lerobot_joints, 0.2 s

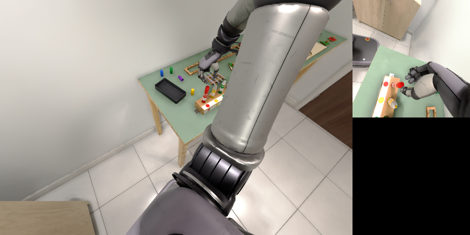R joints 170 24 -57 100 16 -65 -110, 274 -459 191, -28 -12 -95, 68 67 -29, 17, tips 13 23 105, 20 53 106, 5 53 105, -8 34 55. Torso joints 682. Base. Head -48 58. Camera 96 -53 580, 35 -39 -85, -75 -66 0
{"j1.pos": 169.6, "j2.pos": 24.3, "j3.pos": -56.8, "j4.pos": 99.7, "j5.pos": 16.0, "j6.pos": -65.3, "j7.pos": -109.7, "grip.pos": 21, "thumb_x.pos": 12.9, "thumb_y.pos": 23.1, "thumb_z.pos": 104.6, "index_x.pos": 19.8, "index_y.pos": 52.7, "index_z.pos": 105.6, "middle_x.pos": 5.3, "middle_y.pos": 52.6, "middle_z.pos": 105.4, "ring_x.pos": -8.3, "ring_y.pos": 33.7, "ring_z.pos": 55.5, "t1.pos": 682.3, "forward.pos": 0.0, "left.pos": 0.0, "turn_left.pos": 0.0, "pan.pos": -48.4, "tilt.pos": 58.3}

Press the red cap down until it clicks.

{"j1.pos": 169.6, "j2.pos": 22.7, "j3.pos": -65.7, "j4.pos": 104.8, "j5.pos": 34.6, "j6.pos": -62.7, "j7.pos": -118.6, "grip.pos": 9, "thumb_x.pos": 12.9, "thumb_y.pos": 28.1, "thumb_z.pos": 104.6, "index_x.pos": 19.8, "index_y.pos": 46.7, "index_z.pos": 105.5, "middle_x.pos": 5.3, "middle_y.pos": 47.6, "middle_z.pos": 105.4, "ring_x.pos": -8.3, "ring_y.pos": 33.7, "ring_z.pos": 54.7, "t1.pos": 682.2, "forward.pos": -0.1, "left.pos": -0.1, "turn_left.pos": 0.0, "pan.pos": -48.4, "tilt.pos": 58.3}
